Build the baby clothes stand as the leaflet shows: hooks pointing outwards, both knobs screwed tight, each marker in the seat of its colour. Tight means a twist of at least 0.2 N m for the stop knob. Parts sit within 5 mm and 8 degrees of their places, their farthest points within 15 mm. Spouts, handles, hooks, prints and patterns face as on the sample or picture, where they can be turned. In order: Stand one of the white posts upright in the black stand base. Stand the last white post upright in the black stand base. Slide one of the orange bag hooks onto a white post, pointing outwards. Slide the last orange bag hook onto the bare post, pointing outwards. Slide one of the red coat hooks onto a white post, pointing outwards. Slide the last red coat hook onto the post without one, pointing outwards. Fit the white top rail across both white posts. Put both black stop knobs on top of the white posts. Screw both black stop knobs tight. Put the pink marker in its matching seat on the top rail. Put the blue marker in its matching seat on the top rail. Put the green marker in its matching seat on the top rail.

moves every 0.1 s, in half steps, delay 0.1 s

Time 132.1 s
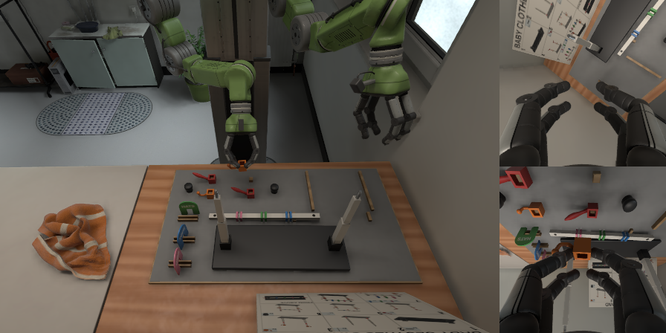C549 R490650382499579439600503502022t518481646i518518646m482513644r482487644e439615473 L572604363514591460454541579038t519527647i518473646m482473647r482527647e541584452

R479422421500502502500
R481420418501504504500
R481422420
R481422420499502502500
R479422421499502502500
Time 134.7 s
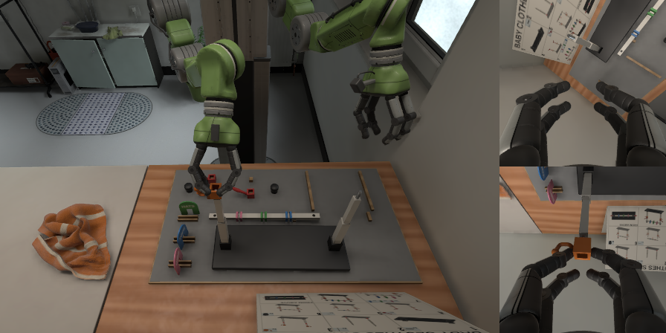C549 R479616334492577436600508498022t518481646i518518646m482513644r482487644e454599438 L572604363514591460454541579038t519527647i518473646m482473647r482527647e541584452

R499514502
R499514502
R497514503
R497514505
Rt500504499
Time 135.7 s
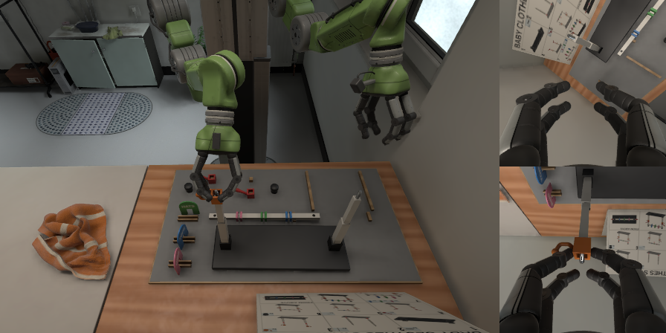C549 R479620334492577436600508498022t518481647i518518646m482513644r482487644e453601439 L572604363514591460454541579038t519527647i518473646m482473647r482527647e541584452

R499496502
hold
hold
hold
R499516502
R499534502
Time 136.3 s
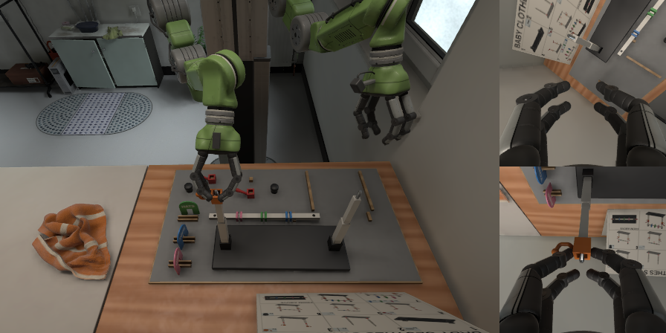C549 R479620334492576436600508498022t518481647i518518646m482513644r482487644e453601439 L572604363514591460454541579038t519527647i518473646m482473647r482527647e541584452

R497554503
R498562500
R499564502
R499558502
R497546503
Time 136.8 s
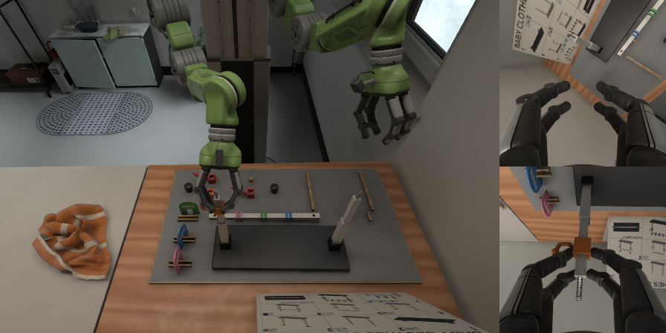C549 R479635334492577436600508498022t518481647i518518646m482513644r482487644e451604442 L572604363514591460454541579038t519527647i518473646m482473647r482527647e541584452

R497536505
R499526502
R499520502t500503499i500496498
R499510502t500501500i500498500
Rt500499500i500501500
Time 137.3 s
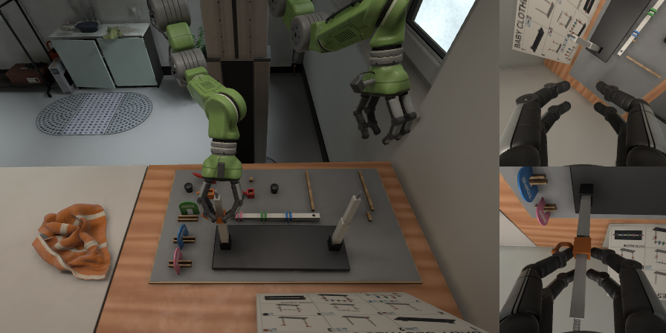C549 R479643334492577436600508498022t518481647i518519646m482513644r482487644e451606443 L572604363514591460454541579038t519527647i518473646m482473647r482527647e541584452

Rt500499500i500501500m500502500r500498500
Rt500498500i500502500m500503500r500497500
Rt500497500i500503500m500504500r500496500
Rt500494500i500506500m500508501r500492501
Ri500506500m500510502r500490502
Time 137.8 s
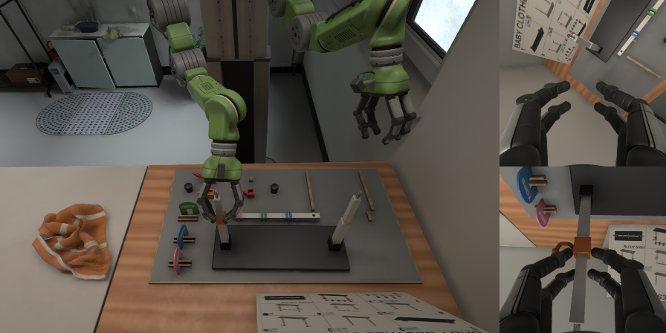C549 R479643334492577436600508498028t518477647i518522647m482516644r482484644e451606443 L572604363514591460454541579038t519527647i518473646m482473647r482527647e541584452

Ri500505500m500509502r500491502
hold
hold
Rm500502500r500498500
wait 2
R499476504 L477510505501502504500
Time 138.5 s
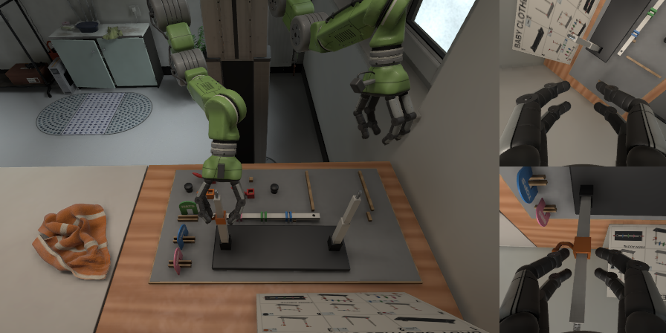C549 R479643334492577436600508498038t518473647i518527647m482527647r482473646e451606443 L572604363514591460454541579038t519527647i518473646m482473647r482527647e541584452

R500450508 L455522511504506509500
R501424512 L434536516507510513500
R499410515 L420544517508512517500
R500398516 L408550520508514519500
R496396517 L404552519509514521500
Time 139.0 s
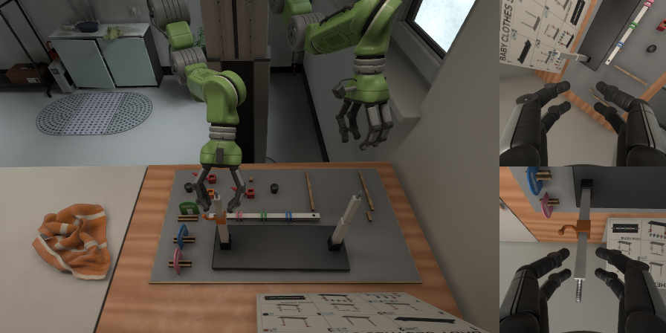C549 R480627336493576436600508498038t518473647i518527647m482527647r482473646e452603442 L558612366502593464456533583038t519527647i518473646m482473647r482527647e538586457

R474410529504498501500 L402552519509516521500
R448434541511494502500 L404554519509516521500
R424466551513492501500 L404554520509516521500
R408488556513492501500 L402554521509514521500
R401502560513492501500 L402554521509514521500
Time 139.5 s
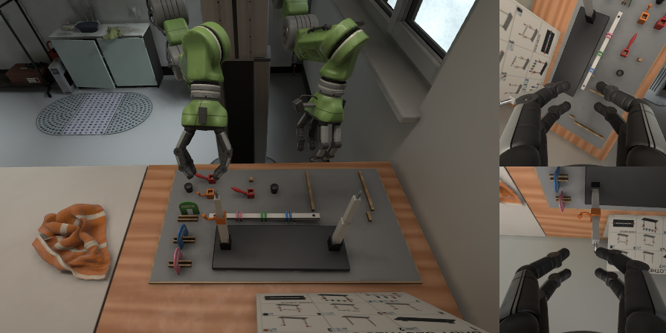C549 R469611345495580440600509503038t518473647i518527647m482527647r482473646e446601445 L533626370481594473463519591038t519527647i518473646m482473647r482527647e534589461

R401504558513492503500e458518532 L402552519509516521500e490522502
R405506557513492503500 L404554519509516521500
R408506554513492501500 L406554518509514521500
R419504550511494502500 L406554518509514521500
R432504543509494502500 L406554518509516521500
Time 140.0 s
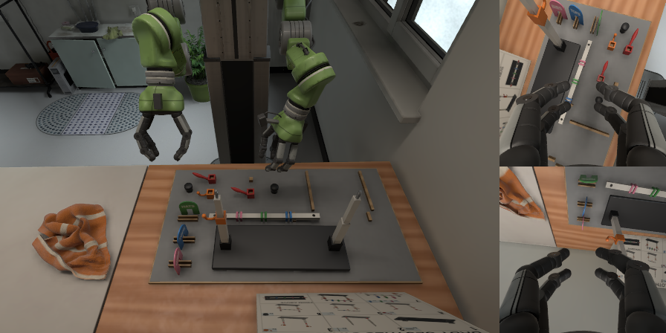C549 R445612360498585448599509511038t518473647i518527647m482527647r482473646e437604454 L507641375463591484473505596038t519527647i518473646m482473647r482527647e532594461

R448502533509496502500 L406554518507516521500
R461502526506498501500 L406554518507514521500
R472502519504498501500 L406556518509514521500
R479500515502498501500 L406554518509514521500
R488500509 L406554518509514521500
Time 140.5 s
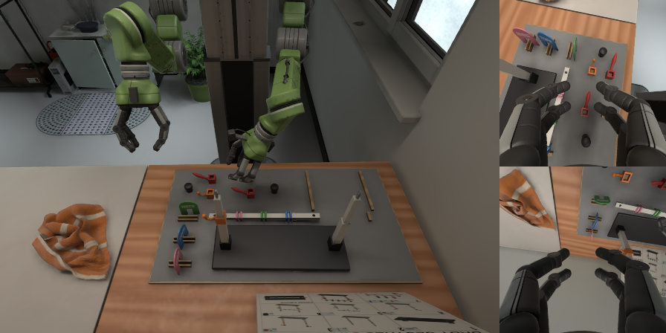C549 R434612366499588452598509515038t518473647i518527647m482527646r482473646e434604458 L482655379446584498486494599038t519527647i518473646m482473647r482527647e528598456

L408554518507514519500
L421552514506512517500
L439550512506510515500
L461544507503508512500
L479540505502504508500
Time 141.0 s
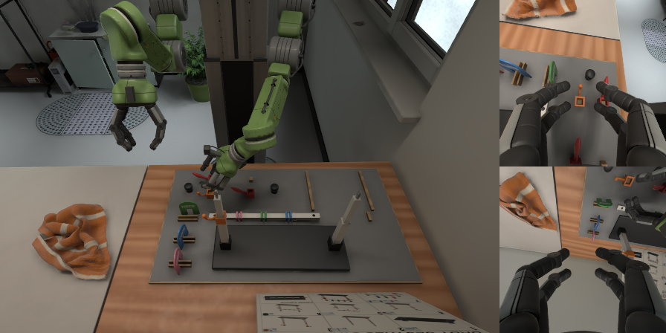C549 R433613367499588453598510515038t518473647i518527647m482527646r482473646e434604458 L461668383435575510499486599038t519527647i518473646m482473647r482527647e523601448

L492532502
L499526502
L500514502498500500500
hold
hold
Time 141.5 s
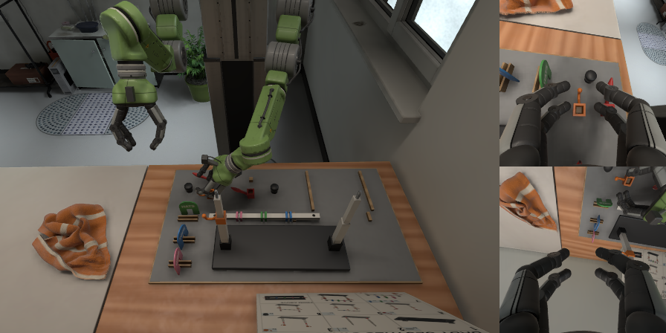C549 R433613367499588453598510515038t518473647i518527647m482527646r482473646e434604458 L459675384433573511500485599038t519527647i518473646m482473647r482527647e523602446

hold
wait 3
L504498501
R503500503
hold
hold
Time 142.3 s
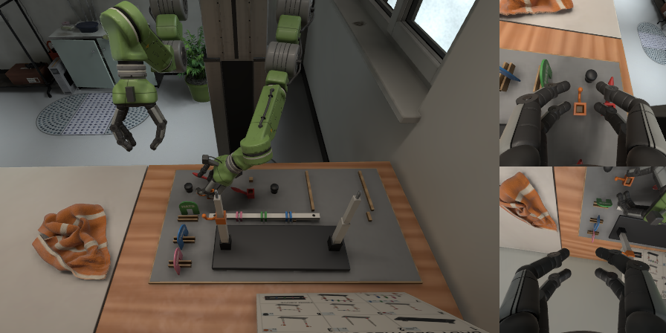C549 R433613367499588453598510515038t518473647i518527647m482527646r482473646e434604458 L460675383433573511500486599038t519527647i518473646m482473647r482527647e523602446

R500498502
L500502502
L500516502
L500532502
L500540502
L500536502t500497500i500502500m500503500r500497500
L501528504t500498500
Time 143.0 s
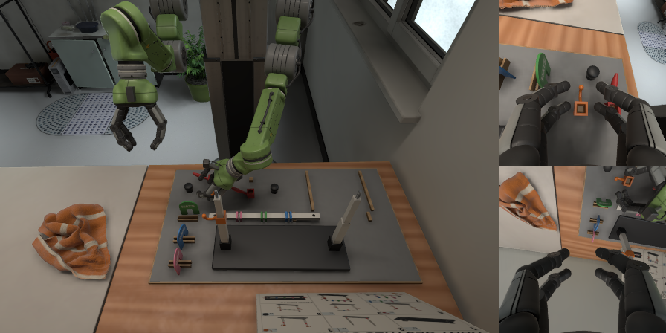C549 R433613367499588453598510515038t518473647i518527647m482527647r482473646e434604458 L460682383433573511500485599038t519527647i518473646m482473647r482527647e522603443

L503520503t500495499i500508499m500508498r500492498
L502510501498500499500t500497500i500503500m500502500r500498500
Lt500496499i500504499m500505499r500496499
Lt500500501i500499501m500499501r500501501
Lt500498501i500501501m500501501r500499501
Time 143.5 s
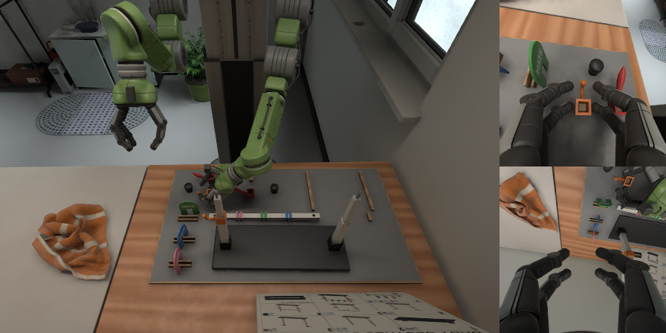C549 R433613367499588453598510515038t518473647i518527647m482527647r482473646e434604458 L460685383433574510500486599027t519521646i518479646m482479646r482521646e522604443

Lt500496501i500503501m500504501r500497501
Lt500494500i500505500m500505500r500495500
Lt500498500i500502500m500502500r500498500
Lt500497498i500504498m500505498r500495498
Lt500494497i500509497m500510496r500490496
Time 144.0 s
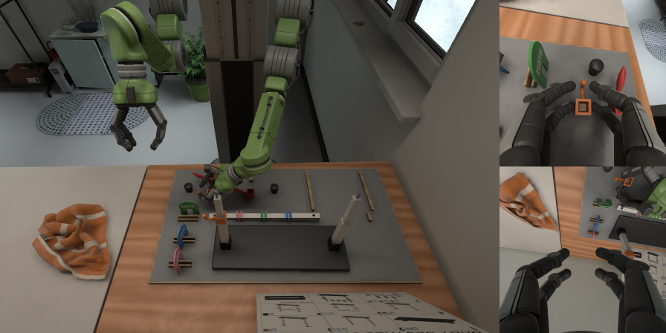C549 R433613367499588453598510515038t518473647i518527647m482527646r482473646e434604458 L460685383433574510500486599019t519517647i518482647m482481647r482520647e522604443

L500498502t500492497i500511496m500514495r500486495
L500490502m500513495
L500482502t500498499
L500474502
L500470502t500507503i500492504m500503500r500497500
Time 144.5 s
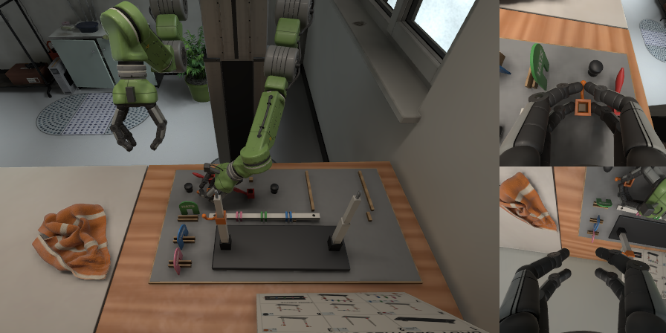C549 R433613367499588453598510515038t518473647i518527647m482527646r482473646e434604458 L460683383433574510500487599001t519509643i518493643m482482646r482518646e522603444

L500468502
L500470502r500496500
L501476504m500505499r500495500
L500480502r500494499
Lm500506499
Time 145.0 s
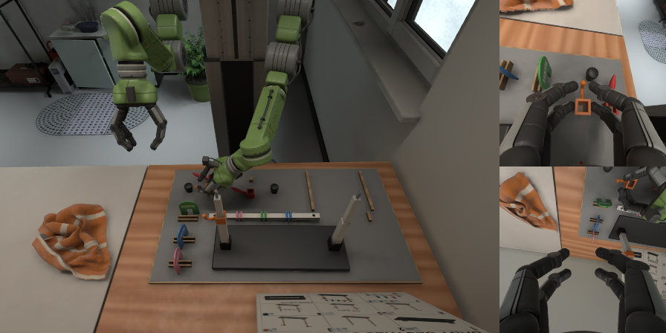C549 R433613367499588453598510515038t518473647i518527647m482527646r482473646e434604458 L460676384433574510500487599015t519516646i518485646m482481647r482519648e523602447

Lm500507498r500493498
L500498502
Lm500508498r500492498
L500494502
L506476501498502500500m500509497r500491497
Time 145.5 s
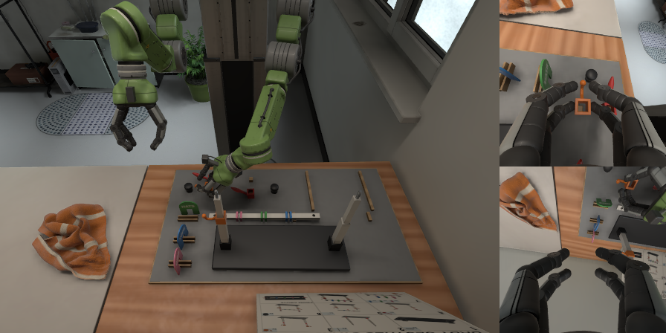C549 R433613367499588453598510515038t518473647i518527647m482527646r482473646e434604458 L460675383433574510500486599015t519516647i518485646m482481648r482518648e523602447

L512458497496506499500
L519454493486514495500m500510497r500491497
L524462488480524492500r500490497
L530470487475530491500m500511496
L531474484475530489500r500490496
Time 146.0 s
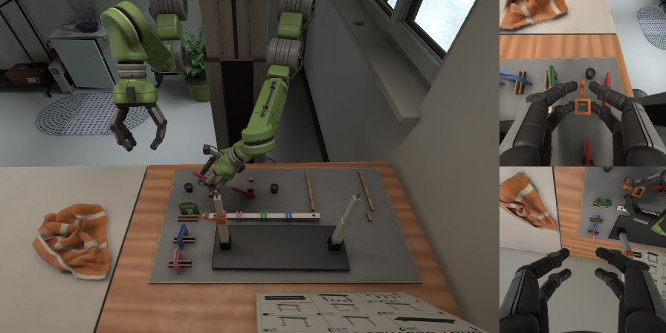C549 R433613367499588453598510515038t518473647i518527647m482527646r482473646e434604458 L465666381438578510515499599015t519516647i518485646m482481648r482518648e524600448

L534476486475530489500m500512496r500489496
L534476486477530489500m500512496
L534478486477532489500m500512495r500488496
L533476484477532489500m500513495
L534476486479532489500r500488495
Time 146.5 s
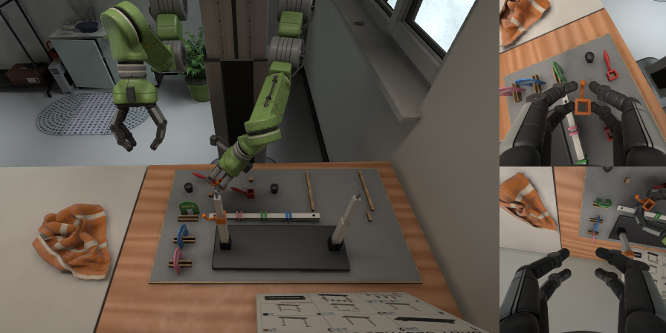C549 R433613367499588453598510515038t518473647i518527647m482527647r482473646e434604458 L474660377449585508541517589015t519516647i518485646m482482647r482518647e524598447

L534474486479532489500m500514495r500487495
L533476484479532489500
L533476484481532488500r500486495
L533474484481532488500m500515494
L536474485483534488500
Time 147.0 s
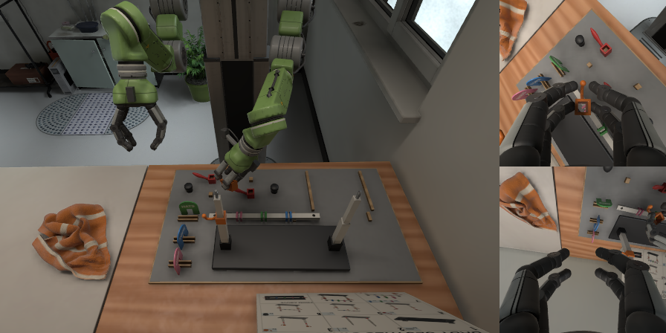C549 R433613367499588453598510515038t518473647i518527647m482527646r482473646e434604458 L483654372459591505567526570015t519516647i518485646m482482647r482518647e525596445

L536476485482534486500r500485494
L536476485482534486500m500516494
L536476485484534485500
L536474485486534485500r500484494
L535474484486534485500m500517494
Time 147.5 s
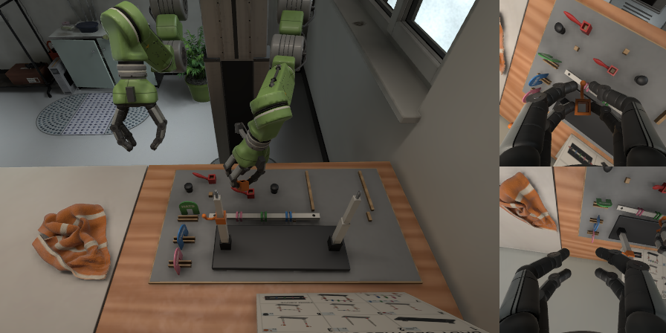C549 R433613367499588453598510515038t518473647i518527647m482527647r482473646e434604458 L492648368472596502587524542015t519516647i518485646m482482647r482518647e525595442

L535474484486534485500
L536476485488534484500m500517493r500483494
L536474485488534484500m500518493
L535474484490536482500
L535474484492536481500r500482493
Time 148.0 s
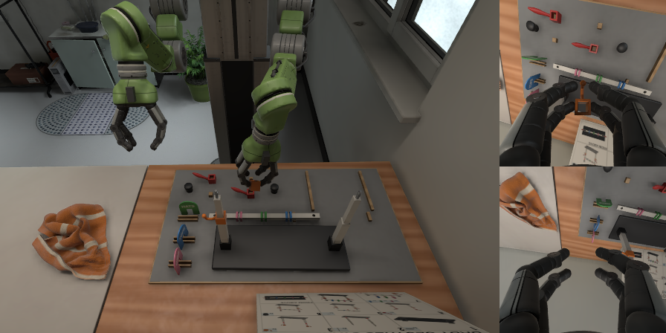C549 R433613367499588453598510515038t518473647i518527647m482527647r482473646e434604458 L502642363486599498598514511015t519516647i518485646m482482647r482518647e525593440

L536474485492534481500m500519493
L537474483492534483500r500481493
L538474485493534481500
L538474485495536481500m500520492
L537474483497536480500r500480493
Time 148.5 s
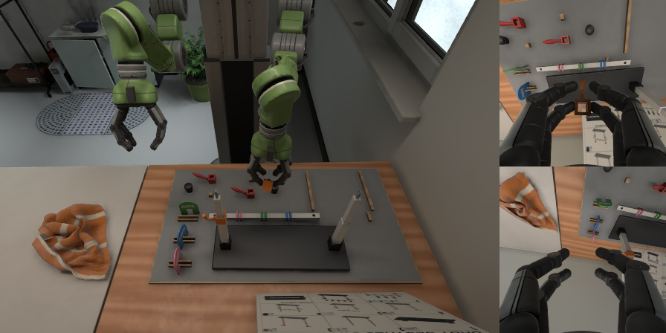C549 R433613367499588453598510515038t518473647i518527647m482527646r482473646e434604458 L512636359501600494598498480015t519516647i518485646m482482647r482518647e525591436

L539474483497534480500
L539472483497534480500r500480492
L538474485499534480500m500521492r500479492
L539474483501534477500
L539474483501534477500m500522491
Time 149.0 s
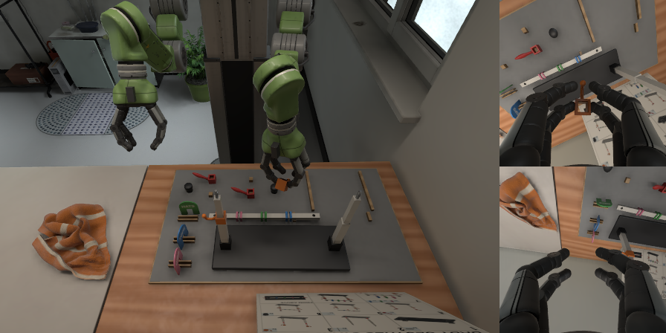C549 R433613367499588453598510515038t518473647i518527647m482527647r482473646e434604458 L522630354516598491585481451015t519516647i518485646m482482647r482518647e524590433

Re500498498 L539472483503532479500r500479491e497502480
L539472483505532478500
L539472483507532476500r500478491
L539472483507532476500m500523490
L540472485509532477500
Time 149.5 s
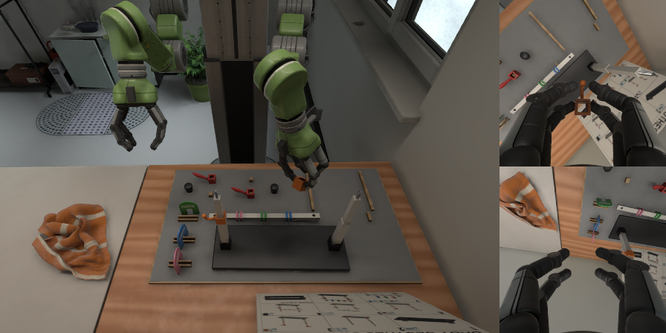C549 R433613367499588453598510515038t518473647i518527647m482527646r482473646e434604458 L533623349533594489562470428015t519516647i518485646m482482647r482517647e524590428

L541472484509530477500
L541472482511530475500m500524490r500477490
L541472482512530474500
L541472480513528476500
L541472482515528476500m500525489
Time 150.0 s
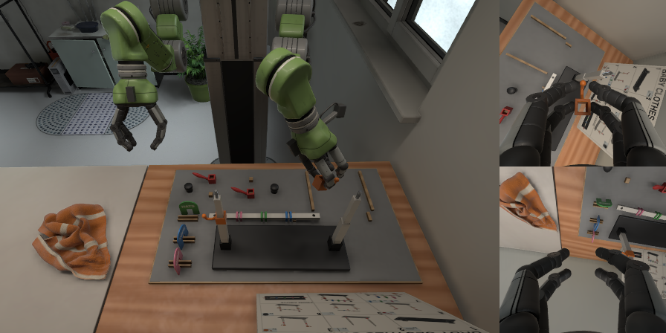C549 R433613367499588453598510515038t518473647i518527647m482527646r482473646e434604458 L544616344548587488534469411015t519516647i518485646m482482647r482517647e524588423

L541472482517528475500r500476490
L543472482519526475500
L543472482519524475500r500476489
L541474482519524477500m500526488
L539482483520522479500r500475489
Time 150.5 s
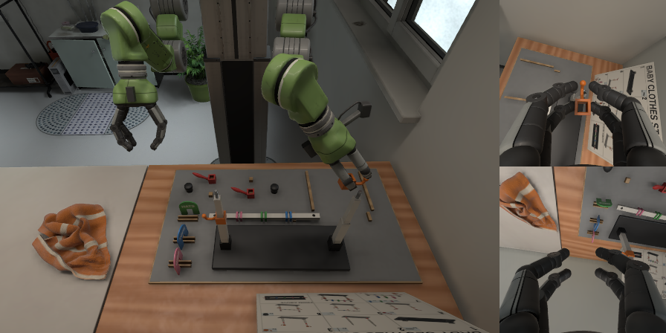C549 R433613367499588453598510515038t518473647i518527647m482527646r482473646e434604458 L555609338563577490507481402015t519516647i518485646m482482647r482517647e525586418

L534492486516518482500
L522508491509510488500m500527488
L510516498
L502512501
L501504504m500527487r500474488
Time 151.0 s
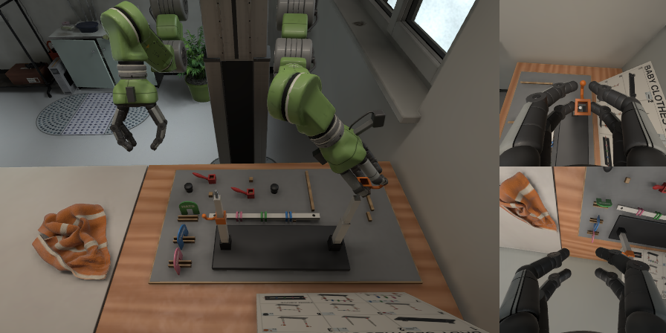C549 R433613367499588453598510515038t518473647i518527647m482527646r482473646e434604458 L560610336569572490498489401015t519516647i518485646m482482647r482517647e525586416

Lm500528487
hold
hold
L502502501500498502500
L503506503503498503500m500529486
L503512503r500473487
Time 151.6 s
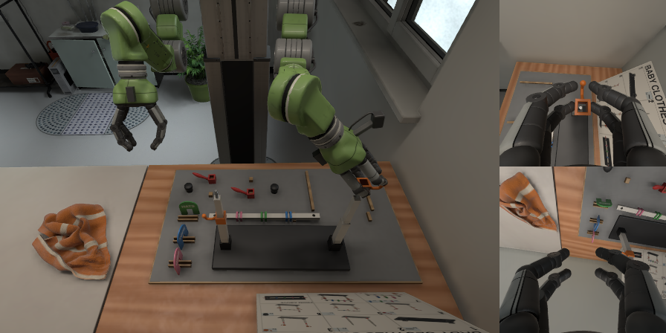C549 R433613367499588453598510515038t518473647i518527647m482527647r482473646e434604458 L560611336568573491499489401015t519516647i518485646m482482647r482517647e526586416

L500518502
L500522502
L500524502m500530486
L500520502r500472487
L500516502m500530485
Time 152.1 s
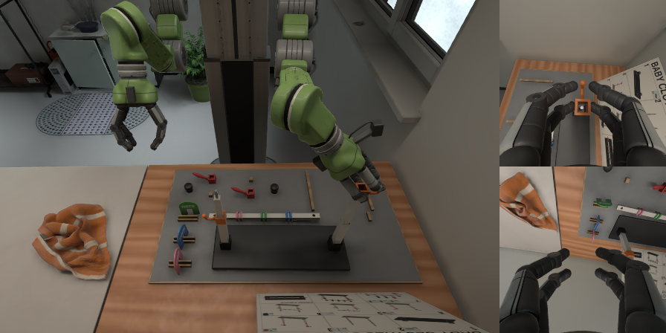C549 R433613367499588453598510515038t518473647i518527647m482527646r482473646e434604458 L561616336568573492499490401015t519516647i518485646m482483647r482517647e526587416

L499514502
L499514504
R500498502 L499514504m500531485
L501514504r500471486
L500508502
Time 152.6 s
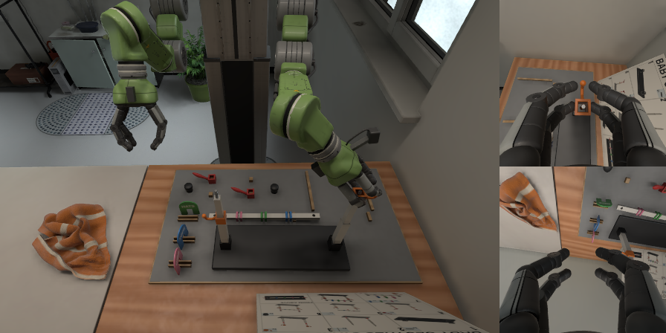C549 R433613367499588453598510515038t518473647i518527647m482527647r482473646e434604458 L561620336568573492499490401015t519516647i518485646m482483647r482517647e526588417

Lm500531484
hold
Lm500532484
Lr500470485
hold
L500508502
L500524502m500532483
